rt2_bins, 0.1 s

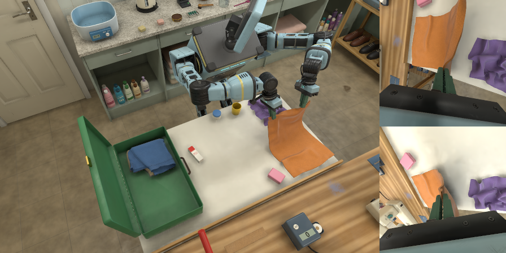R 551 20 197, 34 15 -93, -94 2 -34, 4. L 556 201 195, 33 -16 -93, -94 1 -34, 3. Base. Camera 1114 -671 1240, -54 23 -81, 42 91 -3

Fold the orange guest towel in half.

0 128 125 138 128 124 130 255 127 125 138 128 124 130 255 128 128 128
